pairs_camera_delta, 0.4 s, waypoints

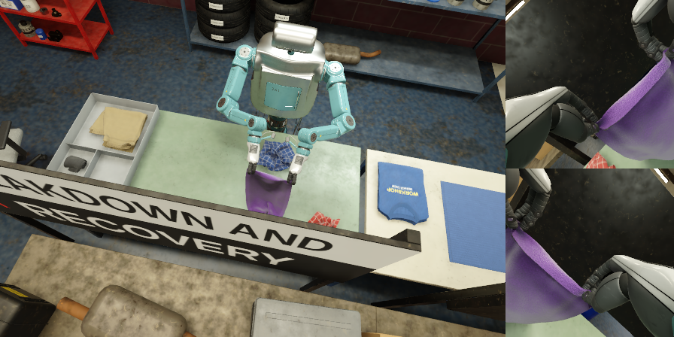R -2 9 1412, -11 72 68, -14 67 -73, 0, tips 14 44 121, 20 58 125, 4 56 124. L 178 55 1397, -14 71 69, 27 -64 72, 0, tips 15 -42 123, 22 -56 126, 1 -51 124. Base. Camera 1585, 5 -46 -89

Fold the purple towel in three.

R: position x=-7 y=-37 z=-49 rotation rx=-2.7 ry=-1.1 rz=-1.7 thumb thumb_x=+5 thumb_y=+26 thumb_z=-14 index index_x=+0 index_y=-22 index_z=-10 middle middle_x=+1 middle_y=-11 middle_z=-5 | L: position x=-7 y=-45 z=-45 rotation rx=-3.0 ry=-1.8 rz=-1.3 thumb thumb_x=+4 thumb_y=-30 thumb_z=-16 index index_x=-2 index_y=+25 index_z=-12 middle middle_x=+3 middle_y=+10 middle_z=-6 | base forward=+0 left=+0 turn_left=+0.0
